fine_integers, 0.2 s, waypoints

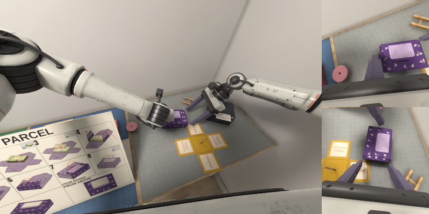R 484 -207 895, 2 57 -82, 100 -4 0, 87. L 490 -24 900, 57 -2 -82, -3 -100 0, 0. Base. Camera 148 -9 1363, 66 -7 -75, -11 -99 0
48429,-20702,89463,-19160,-18440,-5917,8741,48960,-2439,89974,29899,-532,9379,0,0,0,0

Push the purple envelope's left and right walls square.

48481,-20213,88157,-19172,-18447,-5954,4741,49105,-2955,89273,30114,-812,9515,0,-31,13,0
